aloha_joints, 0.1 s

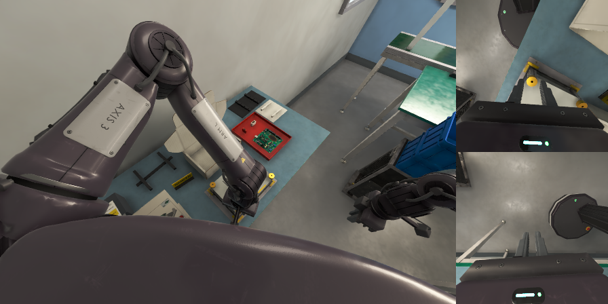R joints 98 92 -125 118 -66 -13 53, 308 -401 131, 0 1 -100, -87 49 1, 12. L joints 101 -7 -134 114 -44 -7 -167, 272 -5 97, 0 0 -100, 21 98 0, 34. Torso joints 843. Base. Head 10 58. Camera 123 8 740, 52 9 -85, 17 -99 0
[1.756, -0.124, -2.332, 1.997, -0.775, -0.124, -2.923, 0.30, 1.705, 1.612, -2.179, 2.068, -1.146, -0.219, 0.923, 0.11, 0.843, 0.000, 0.000, 0.000, 0.173, 1.011]

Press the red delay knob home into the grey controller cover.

[1.845, -0.037, -2.277, 2.084, -0.815, -0.077, -2.848, 0.30, 1.705, 1.611, -2.179, 2.070, -1.147, -0.220, 0.925, 0.11, 0.843, 0.000, 0.000, 0.000, 0.172, 1.011]
